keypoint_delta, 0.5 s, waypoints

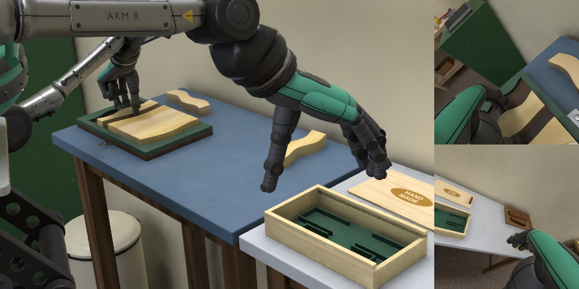R 84 369 719, 0 100 0, 96 0 28, 96, tips 15 -12 123, 21 106 124, 4 106 125, -13 107 122, -28 104 102. L -249 599 1549, 7 99 -8, 56 -11 -82, 41, tips 15 -18 124, 24 -74 125, 7 -74 125, -11 -42 56, -22 -42 51. Base. Camera 638, -3 41 91, 100 8 0

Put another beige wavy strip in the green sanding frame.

R500500500 L506497493520488476515505483t500503500i500496500m500496500r500500500l501501501 B500500500
